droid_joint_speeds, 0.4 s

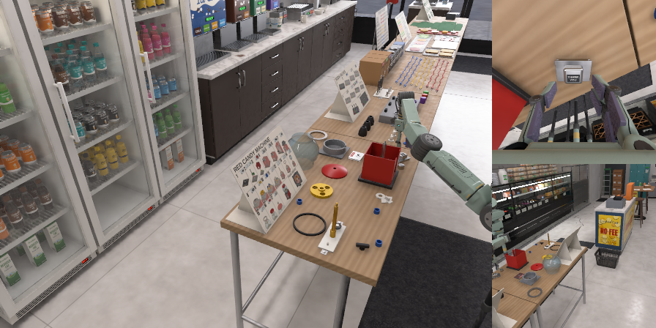R joints 26 108 93 45 68 110 -39, 623 -475 75, -17 12 -98, -57 -82 0, 60. Torso joints 567. Base. Camera 503 1302 998, 43 -73 -53, -87 -49 -3

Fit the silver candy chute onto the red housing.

[-0.08, -0.10, 0.02, 0.17, 0.03, -0.14, -0.07, 0.50, 0.000, 0.000, 0.000, 0.000]
